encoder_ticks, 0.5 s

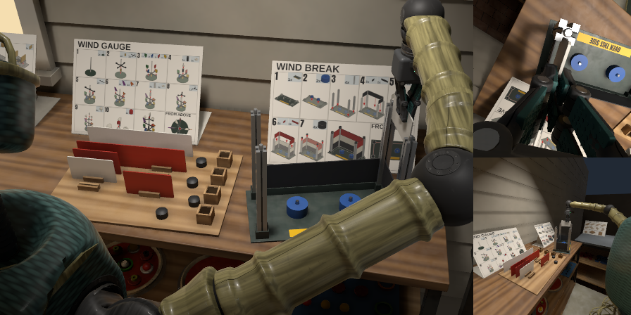R joints 125 48 62 75 112 96 -8, 835 -435 316, -1 0 -100, -50 86 0, 2. Torso joints 516. Base. Camera -322 -611 1040, 70 38 -61, 45 -89 -3
3476,2591,2753,2900,3327,3142,1960,2,516,0,0,2048

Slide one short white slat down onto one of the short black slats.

3438,2616,2734,2950,3306,3075,1978,0,516,0,0,2048
